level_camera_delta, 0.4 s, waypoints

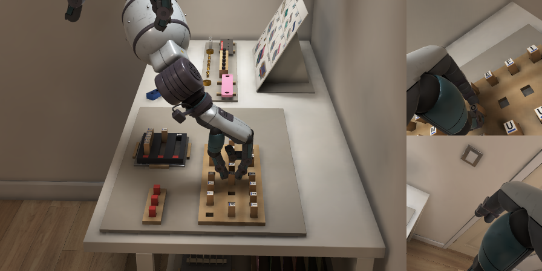R -132 246 900, 0 100 0, 98 0 -21, 119, tips 21 -14 152, 30 130 154, 6 130 155. L 61 715 1225, 1 100 2, -100 1 0, 1, tips 22 -43 153, 24 -74 155, 9 -54 91. Camera 768, 0 45 89, 100 1 0

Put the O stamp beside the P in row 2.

R500500500i500500500m500500500 L498471502500500500499t501491497i502509497m500500493
